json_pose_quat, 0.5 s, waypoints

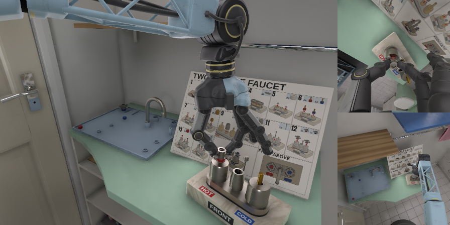R 664 -234 971, 3 -10 -99, 66 -75 9, 16, tips 0 -21 175, 30 95 176, 0 18 178, -30 99 175. Camera 249 -393 1250, 72 56 -40, 61 -79 -1
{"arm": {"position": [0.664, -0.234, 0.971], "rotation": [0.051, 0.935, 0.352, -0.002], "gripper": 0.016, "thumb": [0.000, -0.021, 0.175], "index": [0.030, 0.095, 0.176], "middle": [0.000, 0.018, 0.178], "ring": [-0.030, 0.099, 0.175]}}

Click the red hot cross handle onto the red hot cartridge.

{"arm": {"rotation": [0.050, 0.935, 0.351, -0.002], "gripper": 0.036, "thumb": [0.000, -0.031, 0.175], "index": [0.030, 0.113, 0.166], "middle": [0.000, 0.028, 0.178], "ring": [-0.030, 0.115, 0.165]}}
